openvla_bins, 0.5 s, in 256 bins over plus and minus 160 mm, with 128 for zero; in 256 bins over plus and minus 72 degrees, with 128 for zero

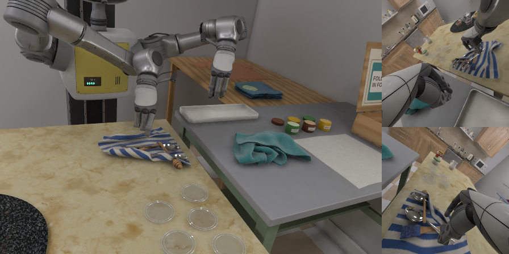R -136 19 897, -13 92 37, 8 38 -92, 11, tips 16 31 122, 18 70 124, 7 47 80, -11 44 71. L 80 -117 997, -12 85 52, 11 -51 85, 0, tips 18 -47 133, 26 -56 136, 6 -55 134, -11 -55 131. Base. Camera 1245, 13 -89 -44

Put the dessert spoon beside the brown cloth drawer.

140 132 135 133 126 127 27 128 128 128 128 128 128 128 128 128 128 128 128 137 124 130 128 128 128 0 128 128 128 128 128 128 128 128 128 128 128 128 128 128 128
